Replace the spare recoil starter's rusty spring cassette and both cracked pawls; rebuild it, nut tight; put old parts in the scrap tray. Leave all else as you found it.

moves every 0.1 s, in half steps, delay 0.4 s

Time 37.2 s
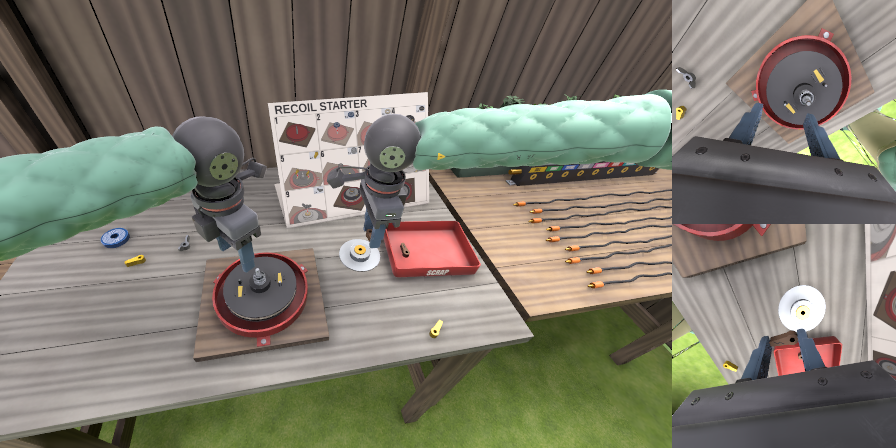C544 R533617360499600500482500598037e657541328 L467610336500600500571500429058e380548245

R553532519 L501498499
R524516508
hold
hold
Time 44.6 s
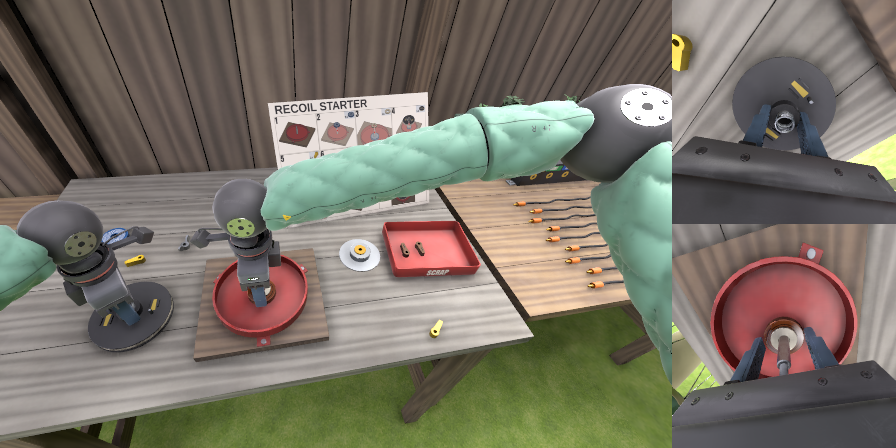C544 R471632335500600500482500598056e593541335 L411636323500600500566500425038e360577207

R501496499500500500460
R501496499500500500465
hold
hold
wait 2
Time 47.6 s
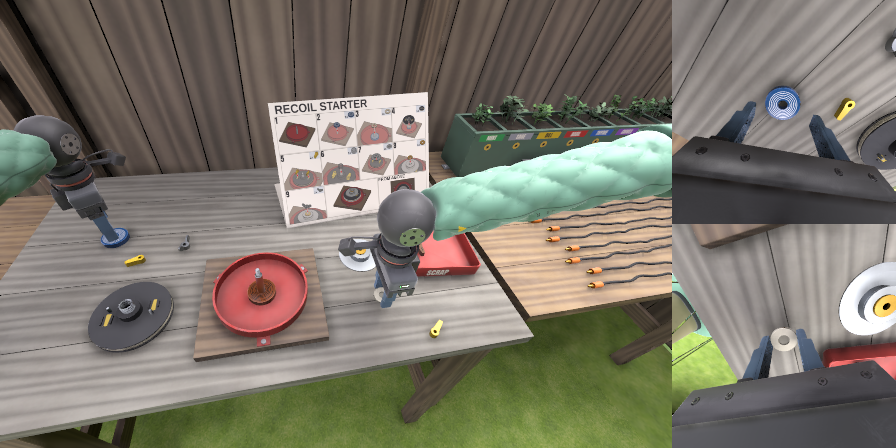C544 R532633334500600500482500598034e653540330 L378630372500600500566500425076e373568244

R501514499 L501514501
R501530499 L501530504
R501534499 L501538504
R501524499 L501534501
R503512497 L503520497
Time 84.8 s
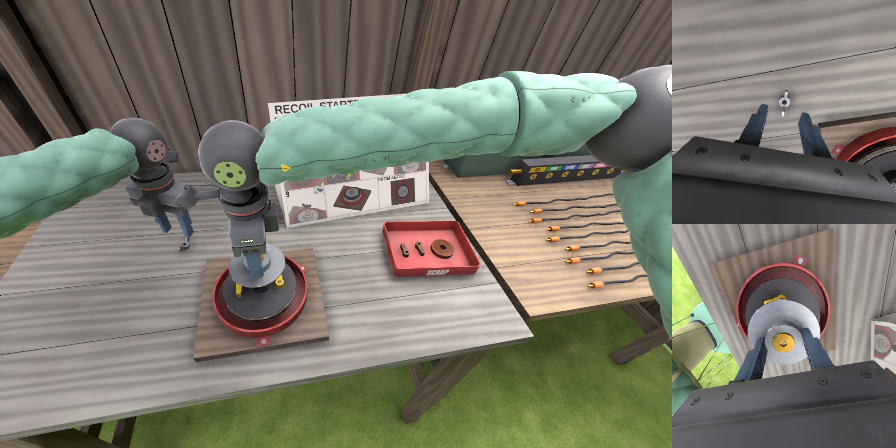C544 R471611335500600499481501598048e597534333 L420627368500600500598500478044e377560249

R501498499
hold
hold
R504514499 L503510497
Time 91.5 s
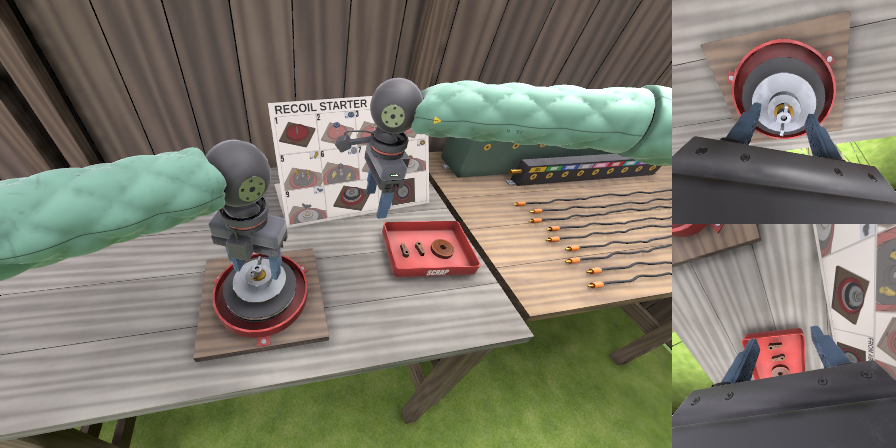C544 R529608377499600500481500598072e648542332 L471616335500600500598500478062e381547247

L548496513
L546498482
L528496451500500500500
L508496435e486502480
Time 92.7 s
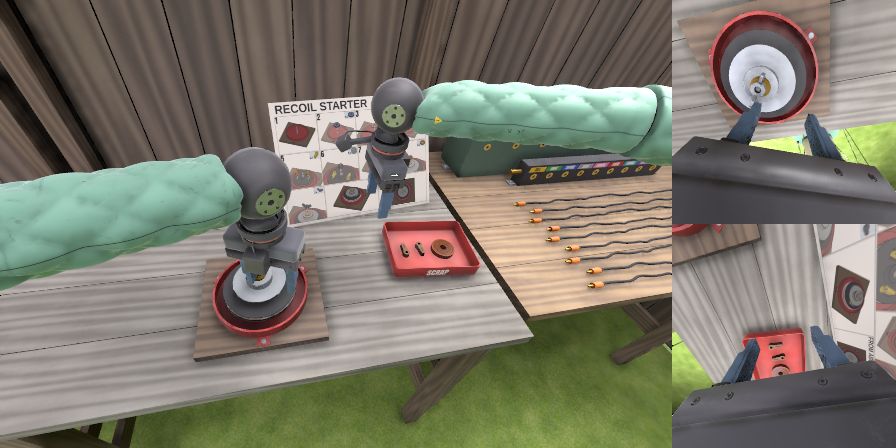C544 R529608376499600500481500598072e648542332 L477613328500600500598500478062e382546246

L551498487e524494535
L538496459e507496510
L513496438e488502484
L488496437e474512467
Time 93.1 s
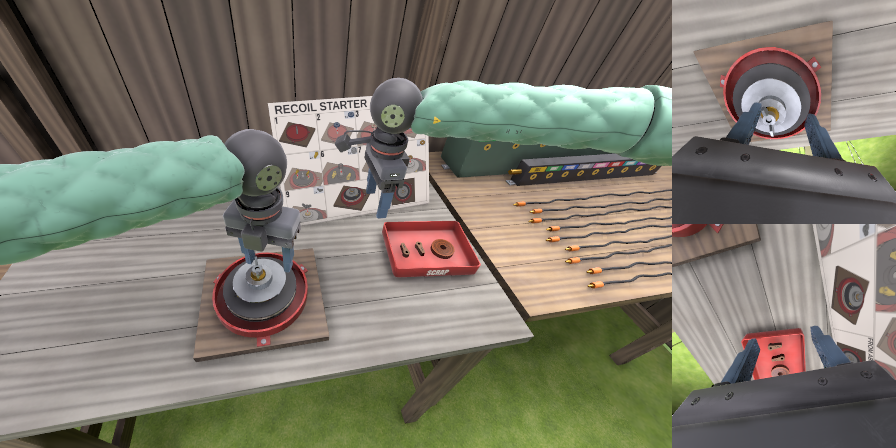C544 R529608377499600500481500598072e648542332 L478614338500600499598500478062e386544253

L463498455e469520461
L451498483
L457498519
L472498546
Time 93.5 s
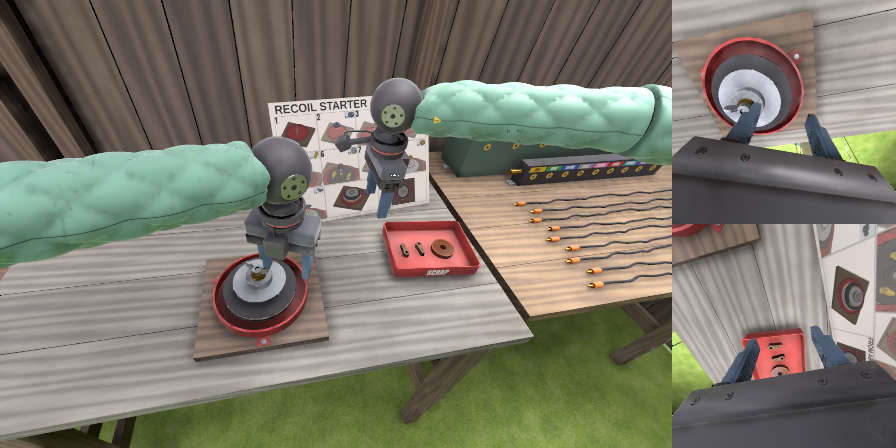C544 R529608377499600500481500598072e648542332 L484614331500600500598501478062e386542251

L501498559
L527498557e538490561
L547498535e539484556
L554496502e533484541
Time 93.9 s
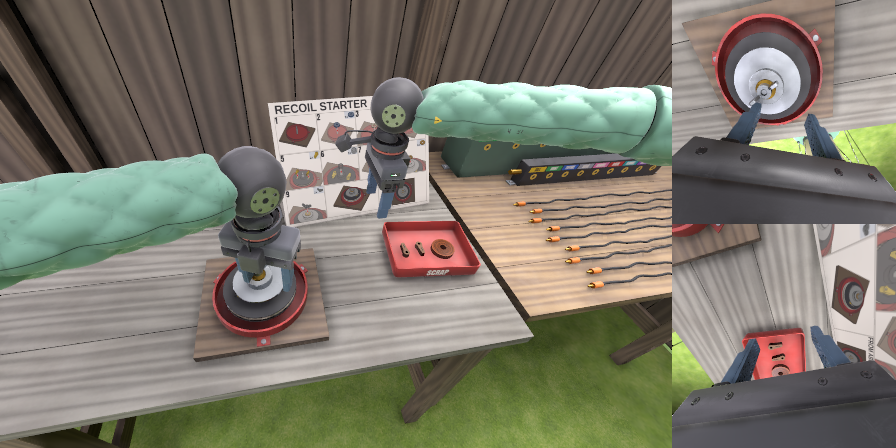C544 R529608376499600500481500598072e648542332 L476614328500600500598500478062e382545246

L542496466
L523496443
L493496438
L471496445
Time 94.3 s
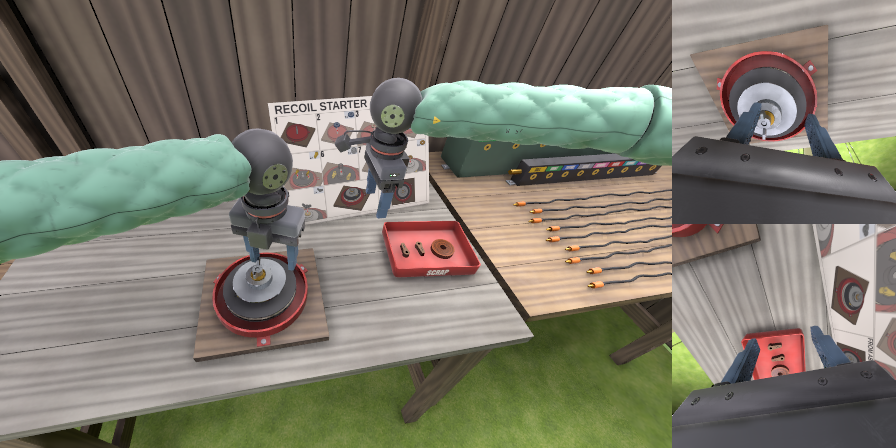C544 R529608377499600500481500598072e648542332 L480614339500600499598500478062e387543254

L454498475e471520467
L452498507e484516483
L469500540e502510514
L490500559e519504540
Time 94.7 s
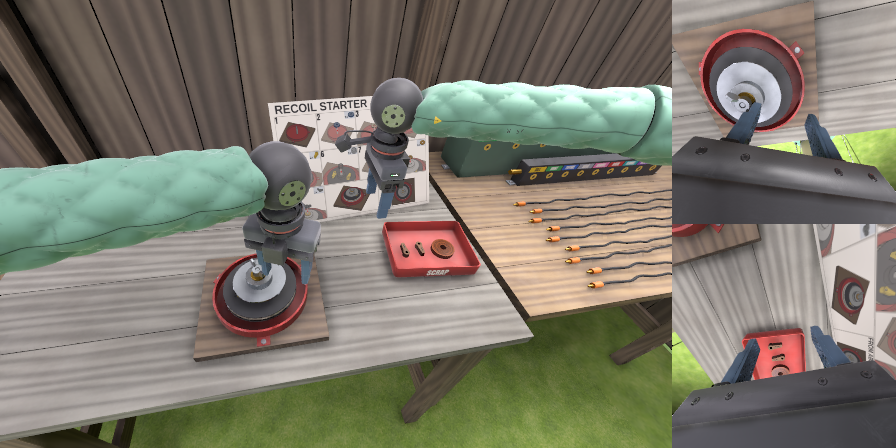C544 R529608376499600500481500598072e648542332 L484614330500600500598500478062e386542252

L519498559
L543498542
L552498509
L549496476
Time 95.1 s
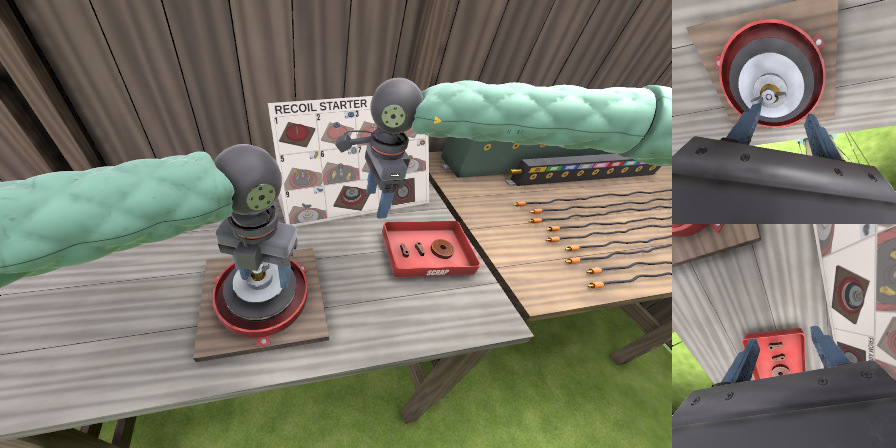C544 R529608376499600500481500598072e648542332 L475614332500600500598500478062e383545249

L527494450e502494496
L503496436e485500475
L476498443e471514464
L457496463e467522462
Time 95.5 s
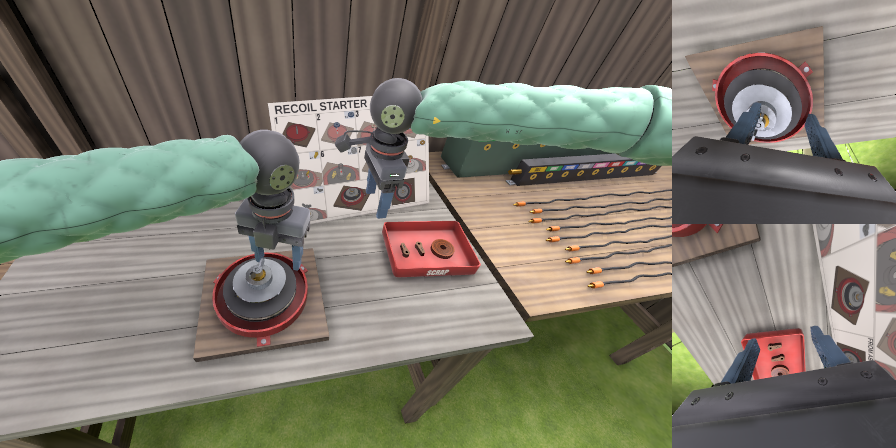C544 R529608377499600500481500598072e648542332 L483615338500600499598500478062e389543256

L452498499
L459500530
L487500551
L507500554
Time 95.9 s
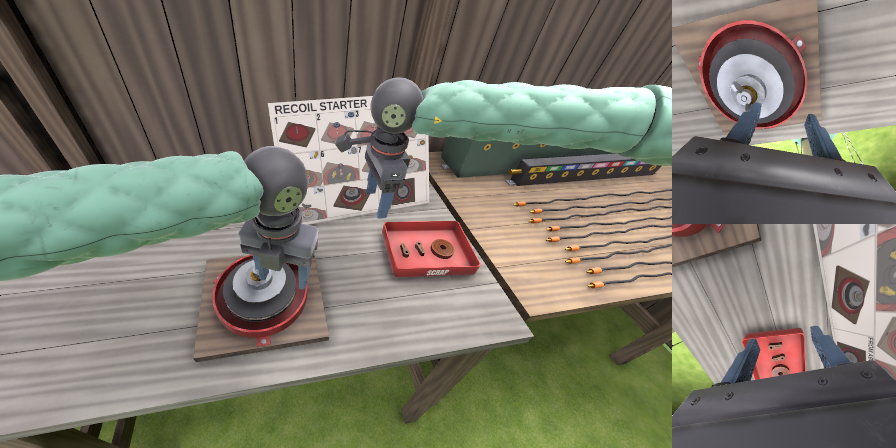C544 R529608376499600500481500598072e648542332 L482614327500600500598500478062e383544247

L493506528e511504523
L472514496e488514490
L471510484
hold
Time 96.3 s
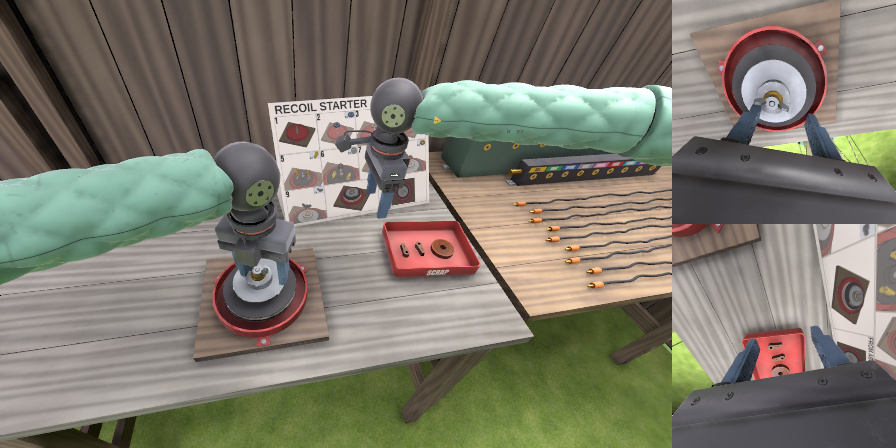C544 R529608377499600500481500598072e648542332 L476615334500600500598500478062e384546250

hold
hold
hold
hold
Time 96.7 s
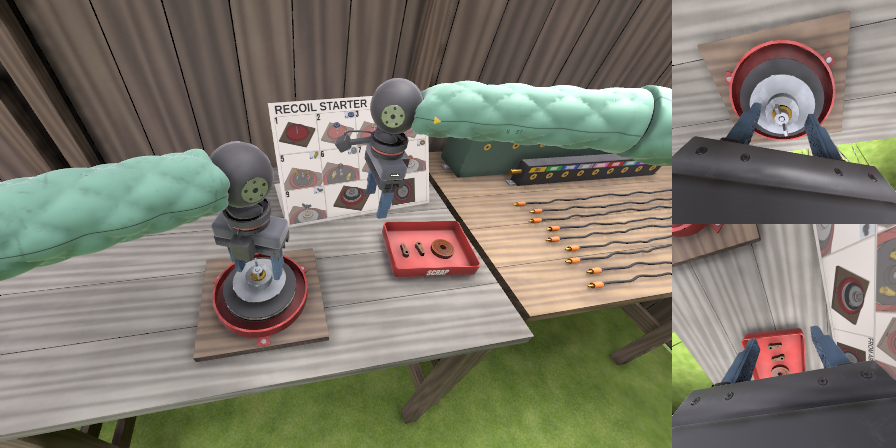C544 R529608376499600500481500598072e648542332 L471617335500600500598500478062e381547247

L500496497
L500496497
hold
hold
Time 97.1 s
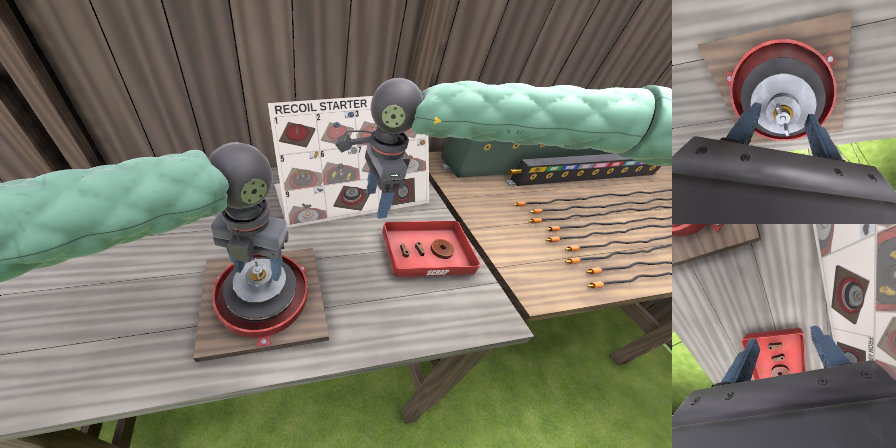C544 R529608377499600500481500598072e648542332 L471617335500600500598500478062e382547247

L503498497500500500460
L501498499500500500460
L501498499500500500460
L503496497500500500460
L503496497500500500472
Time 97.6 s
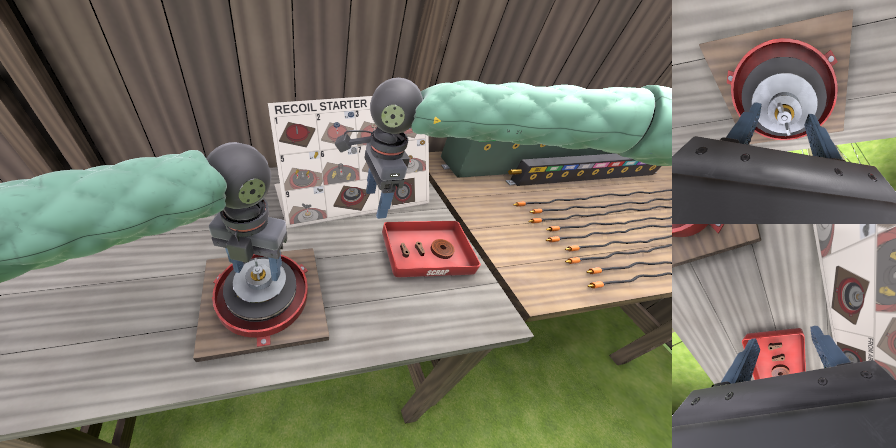C544 R529608377499600500481500598072e648542332 L471617335500600500598500478062e381547247

hold
hold
hold
L501498499501506501500
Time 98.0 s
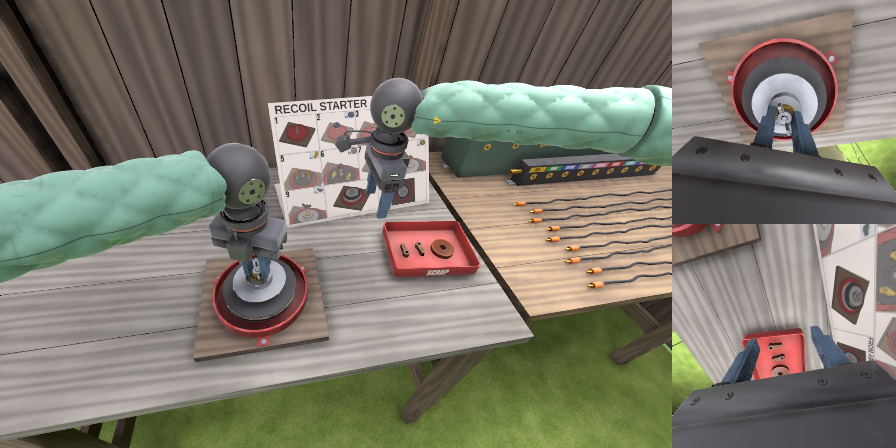C544 R529608377499600500481500598072e648542332 L471617335500600500598500478022e381547247

L501498499500540500500
L501498499500578500500e498520516
L501498499500598500500
L501496499500602500500e498524516
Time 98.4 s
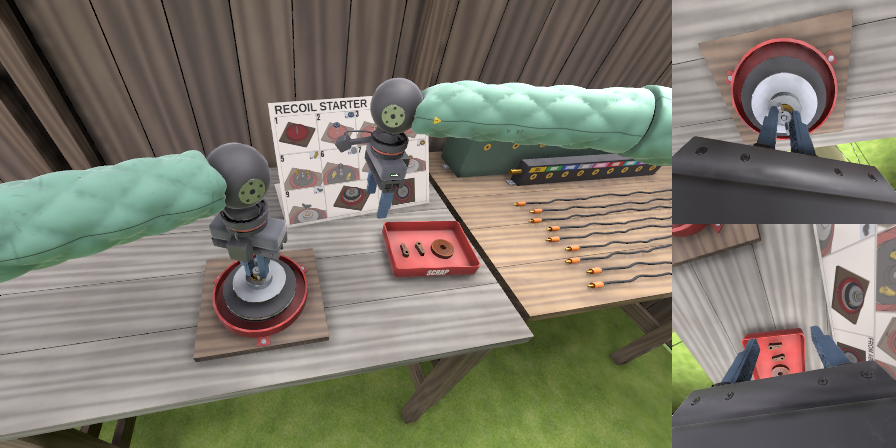C544 R529608377499600500481500598072e648542332 L471617335500600500597500477017e381548247

L501496499500602500500
L503496500500602500500e498524516
L503496497500604500500
L503498497500600500500e498524516
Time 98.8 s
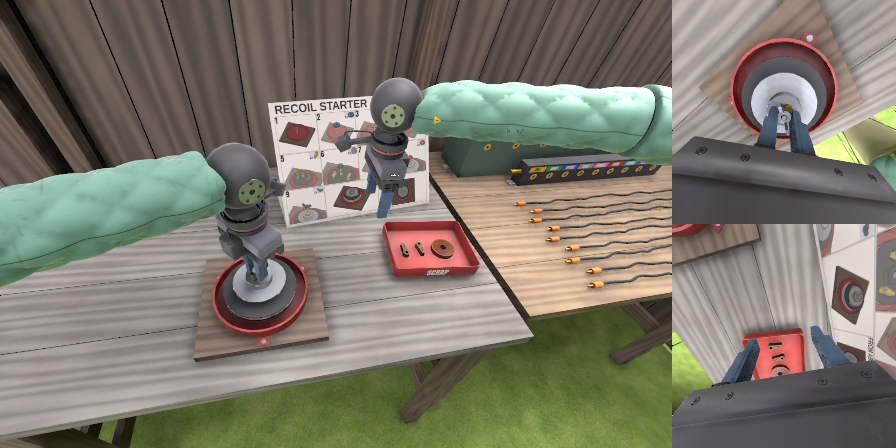C544 R529608377499600500481500598072e648542332 L471617335500600500564500423017e380552248

L503498497500564500500
L501498499500532500500
hold
hold
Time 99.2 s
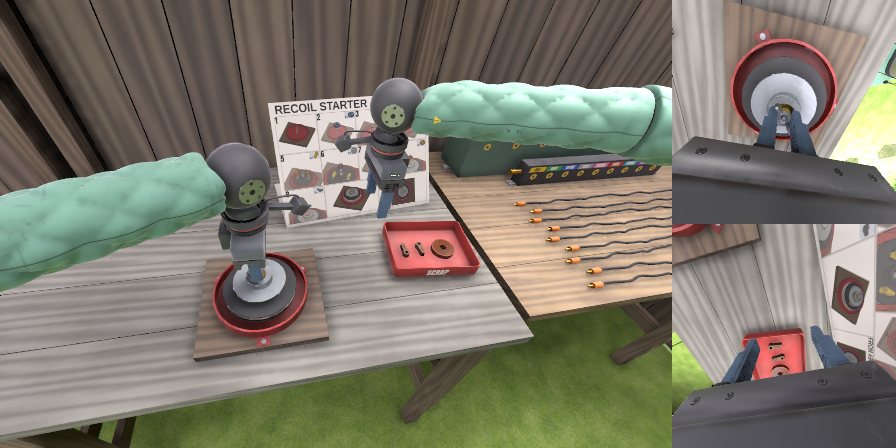C544 R529608377499600500481500598072e648542332 L471617335500600500501500400018e379556249

L501498499500510500540
L501498499500508500540
L501498499500508500540
L503496497500506500535
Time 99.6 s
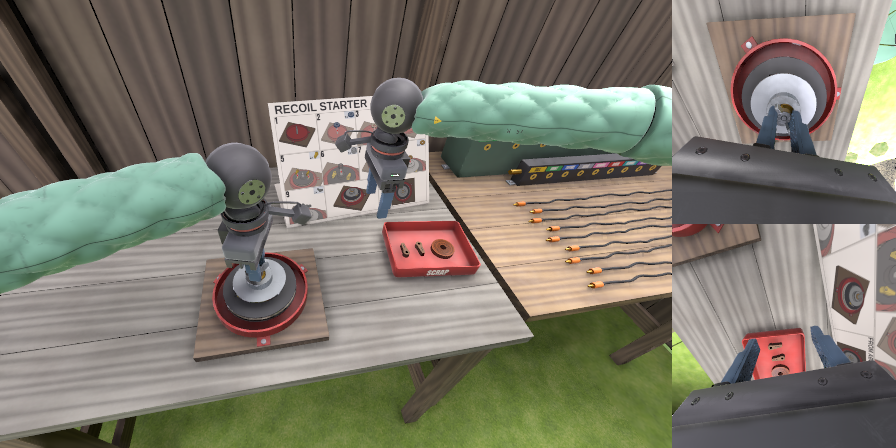C544 R529608377499600500481500598072e648542332 L471617335500600500491500400018e378557249

hold
hold
L503490497
L500460494
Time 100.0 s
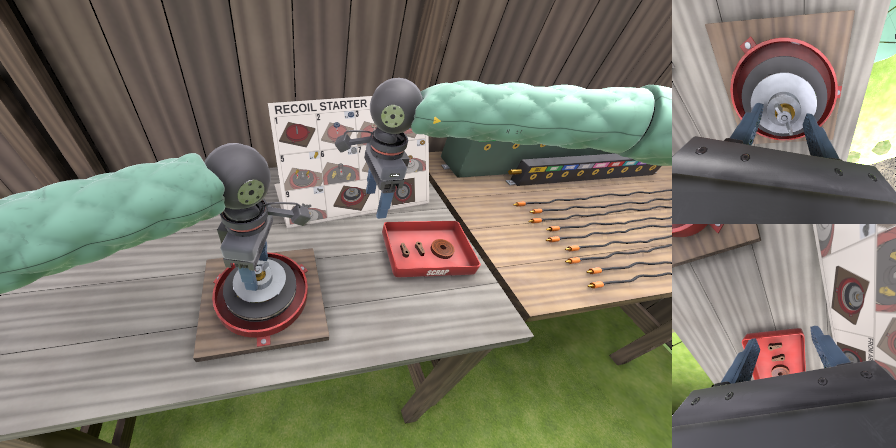C544 R529608377499600500481500598072e648542332 L471617335500600500488500401070e378557249

L495426486e503476489
L480410456e490476460
L465418425e475492436
L452434402e462512415
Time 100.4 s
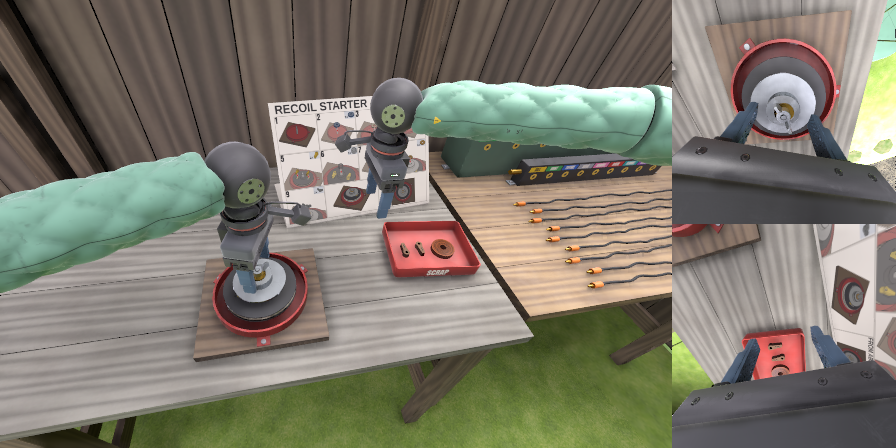C544 R529608377499600500481500598072e648542332 L471616335500600500487500401070e378557249

L448450395e462520410
L456466412
L468476434
L486486464
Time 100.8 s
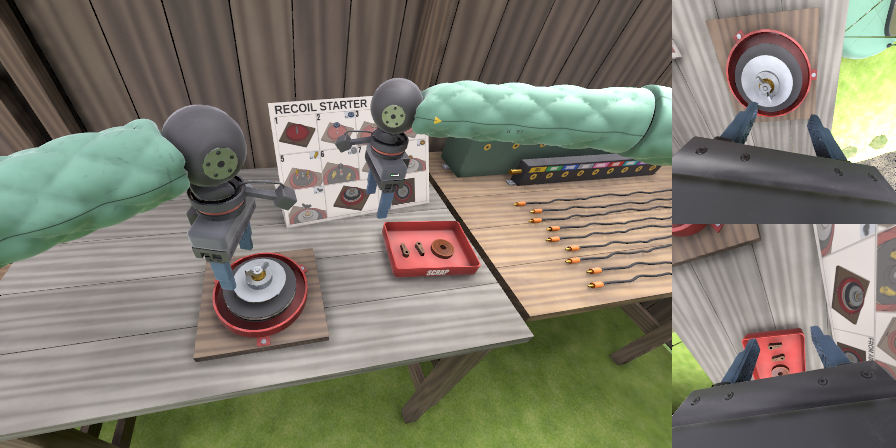C544 R529608376499600500481500598072e648542332 L464598321500600501487501401070e373553233

L498494486
hold
hold
hold
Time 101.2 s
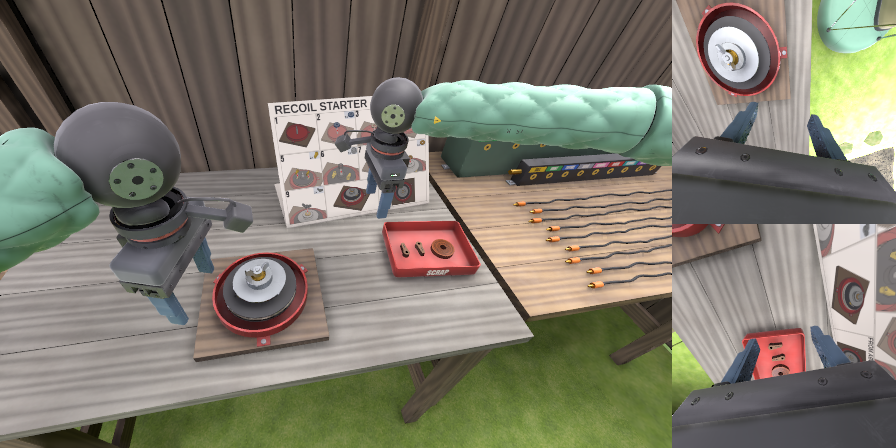C544 R529608377499600500481500598072e648543332 L456593307500600500487500401070e367558220

hold
hold
hold
hold
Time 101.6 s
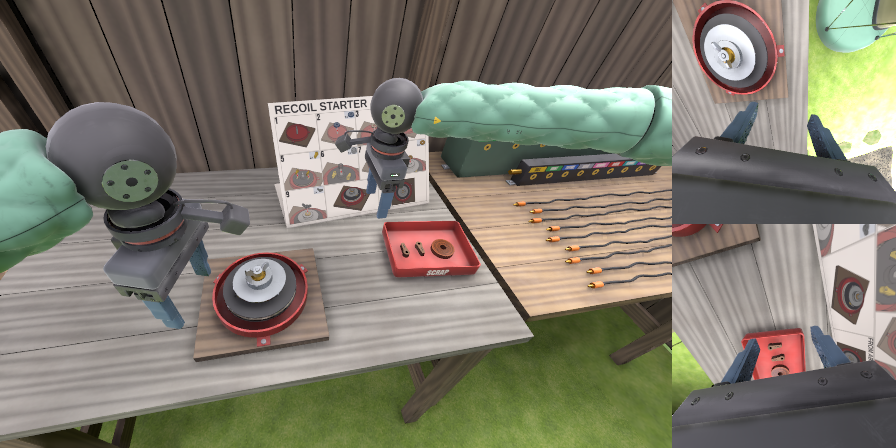C544 R529608377499600500481500598072e648543332 L456593306500600500487500401070e367558220

hold
hold
hold
hold
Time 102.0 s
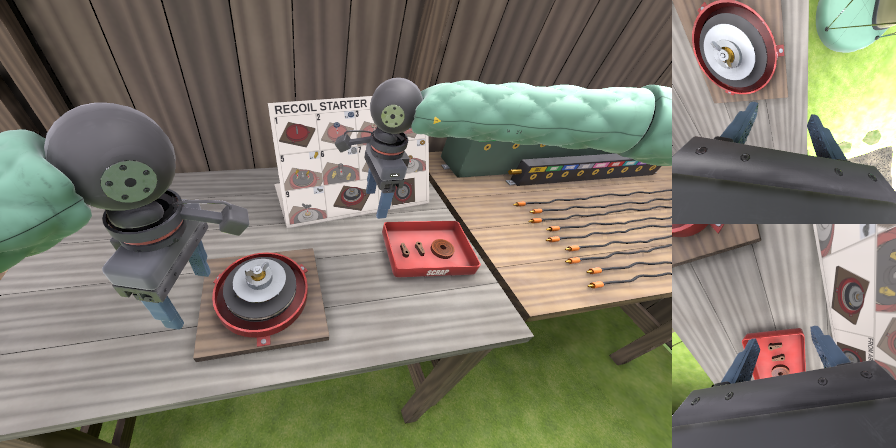C544 R529608377499600500481500598072e648542332 L456593306500600500487500401070e367558219

hold
hold
hold
hold
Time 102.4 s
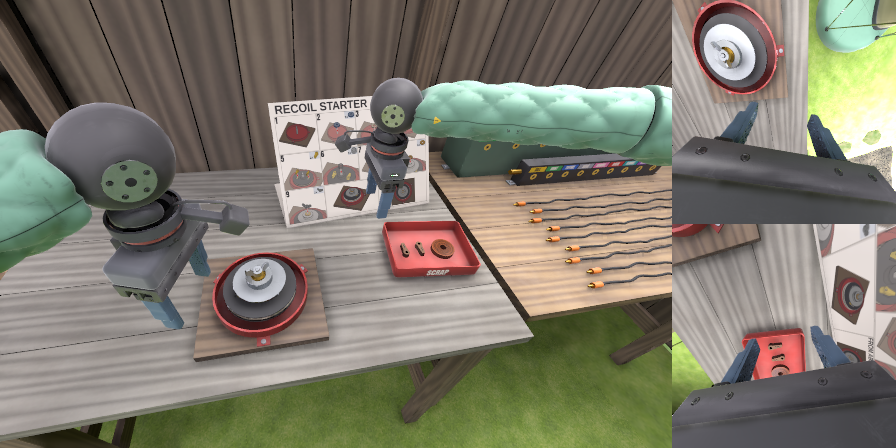C544 R529608377499600500481500598072e648542332 L456593306500600500487500401070e367558219

done
